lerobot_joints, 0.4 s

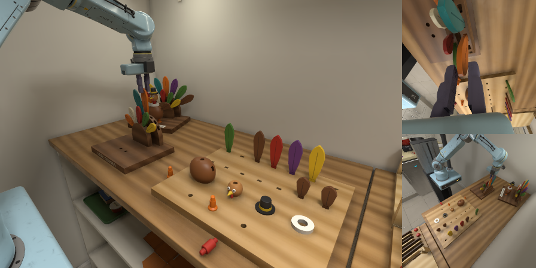R joints -48 46 -41 74 6 84 73, 597 270 223, -1 0 -100, 100 -2 -1, 16. Torso joints 574. Base. Camera 144 -400 363, 69 62 -38, 66 -75 -1
{"j1.pos": -48.4, "j2.pos": 46.4, "j3.pos": -41.2, "j4.pos": 74.4, "j5.pos": 6.2, "j6.pos": 84.0, "j7.pos": 72.9, "grip.pos": 22, "t1.pos": 573.8, "forward.pos": 0.0, "left.pos": 0.0, "turn_left.pos": 0.0}

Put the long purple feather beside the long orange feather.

{"j1.pos": -43.9, "j2.pos": 44.4, "j3.pos": -43.0, "j4.pos": 75.2, "j5.pos": 4.8, "j6.pos": 86.6, "j7.pos": 65.9, "grip.pos": 25, "t1.pos": 574.7, "forward.pos": 0.0, "left.pos": -0.1, "turn_left.pos": 0.0}
